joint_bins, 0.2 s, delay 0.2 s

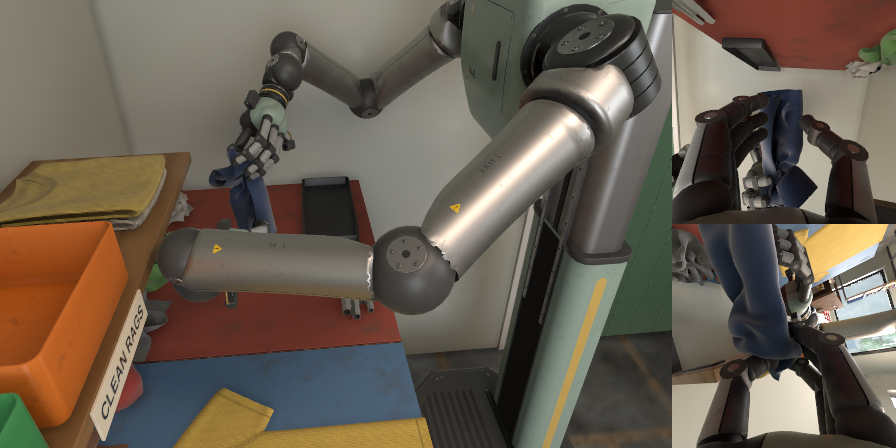R joints 37 28 -25 113 -70 -15 -11, 558 14 1119, 33 82 -47, -85 47 22, 0, tips 0 -3 141, 23 0 144, 0 13 148, -23 1 143. L joints 55 32 -56 64 -73 36 -76, 571 49 992, -16 -92 -35, 99 -16 -1, 36, tips 0 28 145, 23 -26 146, 0 -26 147, -23 -26 147. Torso joints 811. Base. Camera 444 830 1511, -5 -84 -54, -100 7 -3

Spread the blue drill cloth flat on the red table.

128 128 128 128 128 128 128 0 128 128 128 128 128 128 128 128 128 128 128 128 128 128 128 128 128 128 128 74 128 128 128 128 128 128 128 128 128 128 128 128 128 128 128 128
